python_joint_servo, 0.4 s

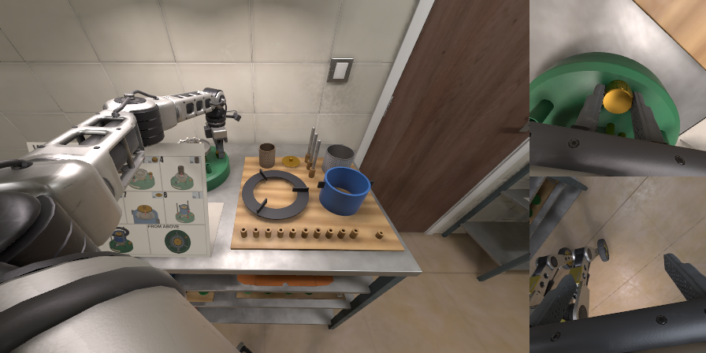R joints 138 103 -114 134 -81 113 -145, 250 -379 214, 0 0 -100, 0 -100 0, 110. L joints 85 51 -95 39 -88 84 -45, 518 527 81, -5 4 -100, -55 -83 -1, 33. Torso joints 457. Base. Head 33 41. Camera 111 46 478, 63 41 -66, 54 -84 0
right.servo_j([2.401, 1.798, -1.998, 2.344, -1.415, 1.965, -2.524])
right.gripper.move(0.110)
left.servo_j([1.477, 0.885, -1.658, 0.683, -1.536, 1.459, -0.786])
left.gripper.move(0.033)
torso.move(0.457)
base.move(0.000, 0.000, 0.000)
head.move(0.576, 0.717)

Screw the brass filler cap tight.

left.servo_j([1.469, 0.880, -1.637, 0.669, -1.546, 1.469, -1.667])
left.gripper.move(0.048)
